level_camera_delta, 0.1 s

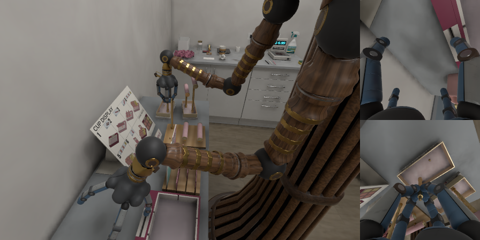R -73 602 1117, 0 100 0, 100 0 1, 7, tips 0 -13 179, 14 0 179, 0 14 179, -13 0 178. L -203 602 361, -47 88 -2, 88 47 10, 195, tips 0 110 179, 110 0 179, 0 -110 179, -110 0 179. Base. Camera 719, 1 56 83, 100 -2 0

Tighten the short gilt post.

R500497500500500500493t500516490i477502486m500477485r521498486 L500500500m500500500r500500500 B500500500
